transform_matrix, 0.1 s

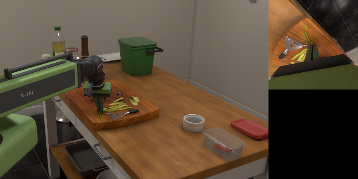R 202 598 960, -7 40 -91, -98 -18 0, 3. Camera 719 -694 1585, -25 90 -36, 96 28 2
matrix: 0.161 -0.984 -0.071 0.202 -0.899 -0.176 0.400 0.598 -0.407 -0.001 -0.914 0.960; gripper: 0.003

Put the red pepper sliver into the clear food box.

matrix: 0.161 -0.984 -0.071 0.203 -0.898 -0.176 0.402 0.598 -0.408 -0.001 -0.913 0.983; gripper: 0.005
